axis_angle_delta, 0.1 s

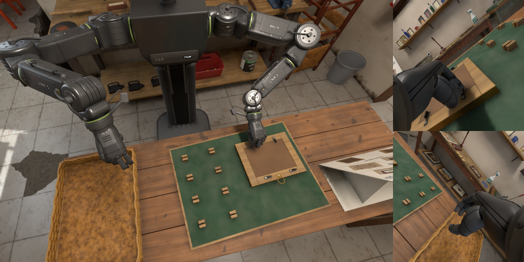R 556 -172 284, 0 0 -100, 95 30 0, 30, tips 13 18 104, 20 61 105, 5 60 105, -8 33 56, -17 33 50. L 477 278 49, 34 -6 -94, -94 -12 -33, 0, tips 17 -37 68, 15 -40 104, 5 -36 63, -8 -34 56, -19 -33 50. Base. Camera 795 1 808, -49 6 -87, 14 99 -1

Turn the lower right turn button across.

right position: 0.0 0.0 0.0; gripper: 2.9; thumb: 0.0 0.0 0.0; index: 0.0 0.0 0.0; middle: 0.1 0.0 0.0; little: 0.0 0.0 0.0
left position: 0.1 -0.1 1.0; thumb: 0.1 0.0 0.0; index: -0.1 -0.2 0.1; middle: 0.0 0.0 0.0; ring: 0.0 0.0 0.1; little: 0.1 0.1 0.1
